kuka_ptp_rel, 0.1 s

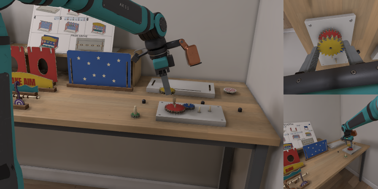R joints 16 0 109 -15 62 62, 642 -219 884, 10 -27 -96, 95 32 0, 57. Camera -252 -441 1210, 88 31 -36, 34 -94 2

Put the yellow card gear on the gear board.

PTP_REL {A1 1.67, A2 1.22, A3 -1.50, A4 -0.19, A5 0.70, A6 1.63}
GRIP(49.2)
